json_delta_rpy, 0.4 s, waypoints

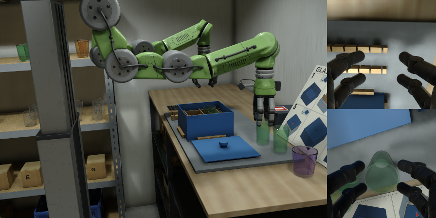R 605 -179 104, 0 0 -100, 25 97 0, 44, tips 18 -30 147, 18 30 146, -18 30 146, -18 -30 147. L 519 279 153, 0 0 -100, 100 1 0, 46, tips 19 31 146, 18 -31 146, -18 -31 146, -18 32 147. Base. Camera 134 -1187 452, 12 96 -26, 99 -14 -5

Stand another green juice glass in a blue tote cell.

{"right": {"position": {"x": 0.3, "y": 0.2, "z": -0.8}, "rotation": {"roll": 0.1, "pitch": -0.3, "yaw": 0.0}, "grip": 0.15, "thumb": {"thumb_x": 0.0, "thumb_y": 9.0, "thumb_z": 0.0}, "index": {"index_x": 0.0, "index_y": -6.9, "index_z": 0.0}, "middle": {"middle_x": 0.0, "middle_y": -1.1, "middle_z": -0.1}, "ring": {"ring_x": 0.0, "ring_y": 1.9, "ring_z": 0.0}}, "left": {"position": {"x": -0.3, "y": -0.3, "z": 0.5}, "rotation": {"roll": 0.1, "pitch": 0.0, "yaw": 0.0}, "thumb": {"thumb_x": 0.7, "thumb_y": -0.6, "thumb_z": -0.1}, "index": {"index_x": 0.0, "index_y": 0.5, "index_z": -0.1}, "middle": {"middle_x": 0.0, "middle_y": -0.7, "middle_z": -0.1}, "ring": {"ring_x": 0.0, "ring_y": 0.4, "ring_z": 0.0}}, "base": {"forward": 0.0, "left": -0.1, "turn_left": 0.0}}
